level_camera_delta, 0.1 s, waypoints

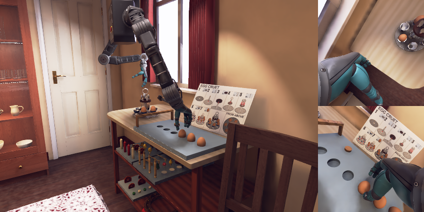R 121 356 1124, -1 100 0, 74 1 67, 55, tips 15 12 125, 24 82 125, 6 82 125, -10 40 66. L -191 193 1957, -70 71 -9, -70 -70 -15, 96, tips 15 12 123, 21 -106 124, 4 -106 125, -13 -107 122. Base. Camera 436, 0 21 98, 100 1 0

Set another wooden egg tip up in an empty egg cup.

R500519499500500500499t500501500i500500500m500500501r500500499 L500500500500500500500t500500500i500500500m500500500r500500500 B500500500
